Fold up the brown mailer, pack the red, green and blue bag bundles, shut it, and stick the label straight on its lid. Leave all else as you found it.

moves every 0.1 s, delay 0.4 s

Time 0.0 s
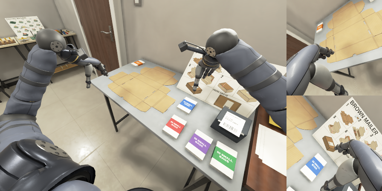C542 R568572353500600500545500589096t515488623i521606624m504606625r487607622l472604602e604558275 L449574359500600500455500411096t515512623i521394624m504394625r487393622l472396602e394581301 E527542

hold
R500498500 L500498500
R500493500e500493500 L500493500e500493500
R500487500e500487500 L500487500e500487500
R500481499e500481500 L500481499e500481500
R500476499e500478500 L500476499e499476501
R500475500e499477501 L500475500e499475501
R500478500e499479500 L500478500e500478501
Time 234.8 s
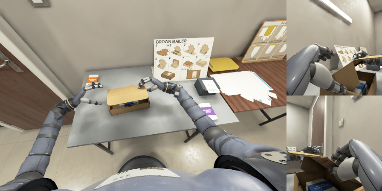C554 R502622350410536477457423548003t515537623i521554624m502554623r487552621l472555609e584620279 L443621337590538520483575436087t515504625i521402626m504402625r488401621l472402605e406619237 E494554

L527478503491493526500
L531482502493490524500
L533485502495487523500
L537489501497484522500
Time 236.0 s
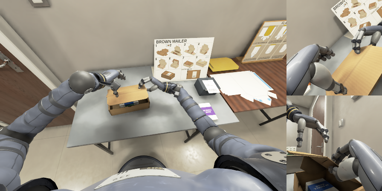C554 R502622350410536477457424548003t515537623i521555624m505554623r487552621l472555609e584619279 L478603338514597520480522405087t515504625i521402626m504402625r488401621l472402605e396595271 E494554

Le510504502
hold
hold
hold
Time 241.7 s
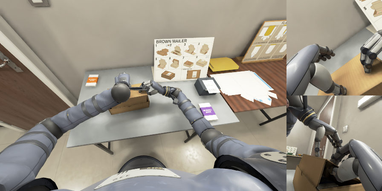C554 R502627347408535484461414534004t513535624i521554623m506554622r487554621l472555609e581621277 L483618351496594533513534407087t515504624i521402626m504402625r488401621l472402605e416603281 E494554

Rt502495501i500509502m498508503r500510501l500510500
Rt503496501m498507503r500508501l500508500
Ri500504501m498504501l501504500
Rt502501500
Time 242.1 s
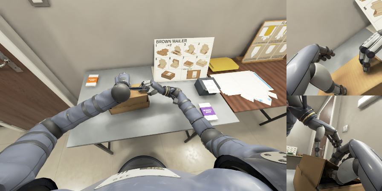C554 R502627348408536483461415535015t513528623i521558623m507558622r487558620l472560609e582621277 L483618351496594533513534407087t515505624i521402626m504402625r488401621l472402605e416603281 E494554

R499499500t502503500
hold
R501499501t502504499
R504499502t502505499
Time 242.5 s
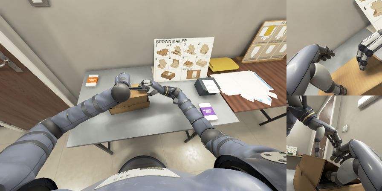C554 R502627348408536483461415535030t515522625i521566625m505567625r487567621l472570609e582621277 L483618351496594533513534407088t515505624i521402626m504402625r488401621l472402605e416603281 E494554

R510499503t501505499
R516499504t500505499
R522499506t500505500 Lt501501501
R527500507 L501503499
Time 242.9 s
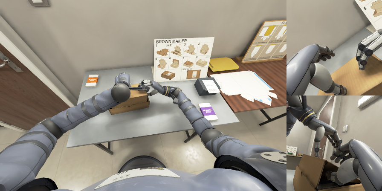C554 R503627348408536483461415535029t516523625i521567625m504567625r487568621l473570609e582621278 L483618351496594533513534407088t515505624i521402626m504402625r488401621l472402605e416603281 E494554

R531499508t500502500 L502507497501502500500
R535499507500502499500t499499500 L503511495501504500500
R542500501501509497500t499498500e528497483 L502513495t501502499
R550502495502517495500t499498500 L501514496500501500500
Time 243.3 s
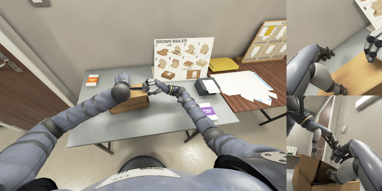C554 R510626350408536483461415535025t516528624i521567625m504567625r487568621l473570609e584620278 L483618351496594533513534407087t515504625i521402626m504402625r488401621l472402605e416603281 E494554

R554503491502521493500 L502514496
R553504490502521493500 L501514496t500502499e499503496
R552504491503521493500 L500514498e498502497
R551504492503522494500 L499514499
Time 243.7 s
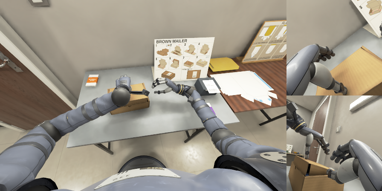C554 R527627352408539492461416537025t516527624i521567625m504567625r487568621l473570609e592618276 L484622349497594534509534406087t516505625i521402626m504402625r488401621l472402605e415604279 E494554

R551504492502522494500 L500513499
R551505492502521493500e512494458 L500508499
R552504492503521493500e509493461 L500498500
R551505493503522493500 L499490501
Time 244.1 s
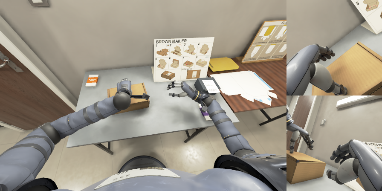C554 R550628350415548522466418546026t515527624i521567625m504567625r487568621l473570609e606618256 L484628348497594534509534406088t516505624i521402626m504402625r488401621l472402605e414606277 E494554

R550505493502522493500 L500475501t499500500
R550505492502521493500 L500467500
R550504492503521493500e491501474 L500476499
R550505493503522494500e489502477 L500491500
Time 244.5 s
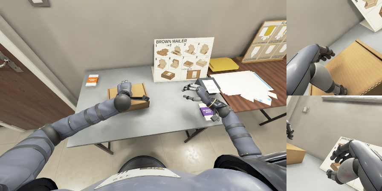C554 R572630348431554549474419552026t515527624i521567625m504567625r487568621l473570609e611616238 L484630348497594534509534406089t515506624i521402626m504402625r488401621l472402605e414607276 E494554

R550505494502522494500e486505482
R550505494502522493500e483507486
R550505494502522493500e481509491
R546505494502520493500e481509496
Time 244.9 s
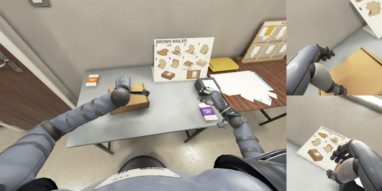C554 R595632345456557569483419556026t515527624i521567625m504567625r487568621l473570609e609616225 L484620348497594534509534406088t515506624i521402626m504402625r488401621l472402605e415604279 E494554

R529503497502513496500e488506499
R510501499501505498500e496503500 L500500500
Re499501500
hold
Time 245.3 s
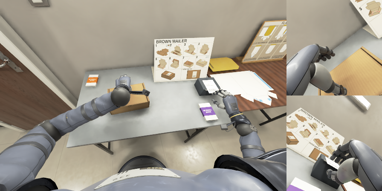C554 R618635343486558580493419558026t515527624i521567625m504567625r487568621l473570609e603618218 L484620348497594534509534406088t515505624i521402626m504402625r488401621l472402605e415604279 E494554

hold
R500500500
R500501505 L494501500498505501500t500491501i500507500m500508500r500509500l500502501
R500502514 L484502501495515502500t500487501i500510500m500512500r500512500l500505503e469484493
R498502520 L476502501493523503500t500488500i500510500m500512500r500512500l500506503e456475488
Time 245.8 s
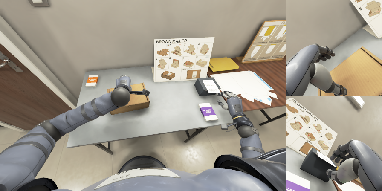C554 R623635343493557582495418557026t515527624i521567625m504567625r487568621l473570609e599620218 L484620348497594534509534406088t515505624i521402626m504402625r488401621l472402605e415604279 E494554

R498502521 L474502501493525502500t500491500i500509500m500512500r500512500l500508503e455472485
R499502519 L475503500493526502500t500492500i500510500m500512500r500512500l500512502e460470485
R499502516 L475503500493526502500t500490500i500509500m500512500r500512500l500512501
R499501513 L475502501492525503500t500491500i500510500m500513500r500512500l500511500
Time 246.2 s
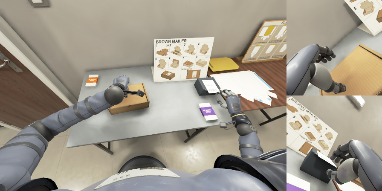C554 R623636346493557582495418557026t515527624i521567625m504567625r487568621l473570609e599620220 L480620348499595530495530405071t515496625i521410626m504411625r488411621l472404607e409601278 E494554

R499501512 L475502501492525503500t500491500i500513500m500513500r500512500l500510499
R500500509 L475502502492525502500t500490500i500514500m500513500r500512500l500511500
L475503502493525502500t500489499i500515499m500506499r500510500l500512500
R500500501 L481501501495520501500t500488499i500508499m500506499r500505500l500512500
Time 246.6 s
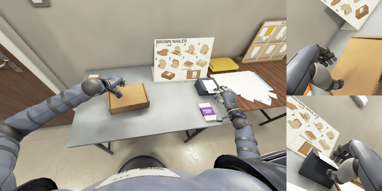C554 R622637354493557582495418557026t515527624i521567625m504567625r487568621l473570609e601622228 L470622347504598519459519411047t515485625i521421626m504425626r488425622l472419610e392589272 E494554

L491500499497510500500t501497499m500502499r500503500l500507500
R500500500500499500500 Lt502487496i500507497m500506498l500504500
Lt500497500i500502500m500501500
Lt500499501m500500501
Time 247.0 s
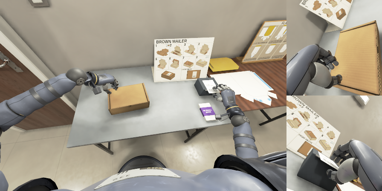C554 R622637357493557582495418557026t515527624i521567625m504567625r487568621l473570609e601622231 L459623348505600507430508429020t515473624i521438626m504439625r488439622l472433609e385578270 E494554

Lt499502502
Lt500496499i500502500m500501500
L501500499t502482494i500509497m500505498
Lt500496499i500501499m500501499
